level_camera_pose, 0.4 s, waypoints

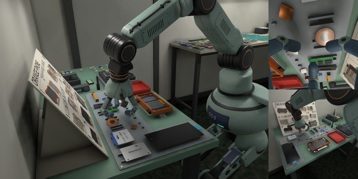R -72 351 640, -10 96 25, -95 -17 26, 46, tips 0 -31 132, 27 16 132, -27 15 132. Base. Camera 394, -2 38 92, 100 4 0
R482588410490596525405483526046t500500500i500500500m500500500 B500500500

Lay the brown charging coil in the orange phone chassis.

R476593407491598519402488516047 B500501500
